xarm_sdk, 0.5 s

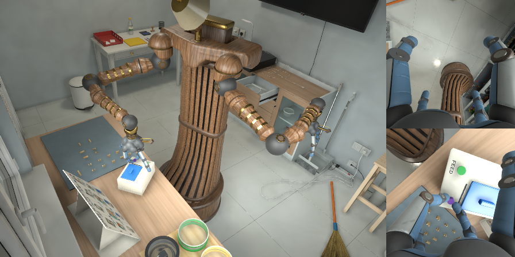R 531 -69 108, -2 0 -100, 99 -15 -2, 16, tips 0 -17 179, 140 0 163, 0 18 179, -139 0 163. L -153 714 211, 0 -1 -100, 66 75 0, 195, tips 0 110 179, 110 0 179, 0 -110 179, -110 0 179. Base. Camera 1322 837 1279, -66 -42 -62, -58 82 6
right.set_servo_cartesian([531.0, -68.9, 107.5, -179.1, -0.1, 81.4])
right.set_gripper_position(68)
right.move_thumb(0.0, -17.1, 178.8)
right.move_index(139.5, 0.2, 163.0)
right.move_middle(-0.1, 18.1, 178.9)
right.move_ring(-139.3, -0.1, 163.3)
left.set_servo_cartesian([-152.6, 714.1, 210.5, -179.8, 0.2, 138.7])
left.set_gripper_position(850)
left.move_thumb(0.0, 109.7, 178.9)
left.move_index(109.8, 0.0, 178.8)
left.move_middle(0.0, -109.8, 178.8)
left.move_ring(-109.8, 0.0, 178.8)
base.move(0.0, 0.0, 0.0)

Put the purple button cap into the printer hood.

right.set_servo_cartesian([531.3, -69.0, 107.5, -179.1, -0.1, 81.4])
right.set_gripper_position(92)
right.move_thumb(0.0, -19.5, 178.9)
right.move_index(140.0, 0.2, 162.5)
right.move_middle(-0.1, 21.3, 178.5)
right.move_ring(-139.2, -0.1, 163.4)
left.set_servo_cartesian([-152.5, 714.1, 210.5, -179.8, 0.1, 138.7])
base.move(0.1, -0.1, 0.0)
